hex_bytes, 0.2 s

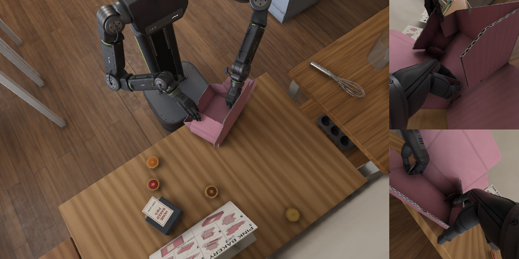R -122 1257 591, 18 95 -26, 76 -30 -58, 81, tips 13 -11 103, 18 82 107, -8 105 99, -14 95 101, -23 88 86. L 68 1328 656, 9 99 -13, 49 7 87, 0, tips 12 -33 103, 16 -44 104, 3 -41 103, -10 -42 100, -23 -44 91. Base. Camera 2122, -8 93 37, 100 9 0

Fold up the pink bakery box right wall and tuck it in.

7EF7F58188B67C673D07F80080080080181F7E77FF7AC7F47FE7F0805800800800800800800800800800FFF8008008008008008008008008008008008008008008007FF801803
